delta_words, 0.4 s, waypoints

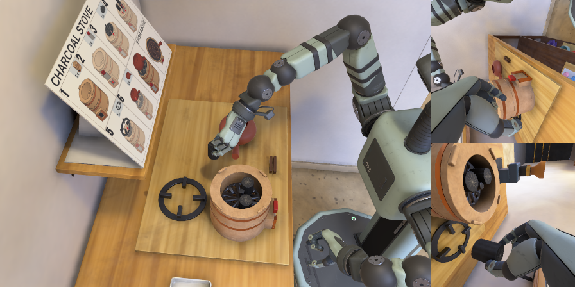R 2 901 673, -60 79 11, -19 0 -98, 19, tips 13 17 104, 12 60 105, 5 38 52, -8 35 47. L 229 937 382, -62 78 5, -8 0 -100, 25, tips 12 -14 104, 13 -65 105, 5 -37 62, -9 -34 56. Base. Camera 1128, 0 80 60, 100 0 0

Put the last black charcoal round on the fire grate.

R right 33 down 2 near 85 ccw 4 close 15t500512498i501489497m500500500r500501499 L right 0 close 1t500499500i500500500m500500500r500500499 B500500500
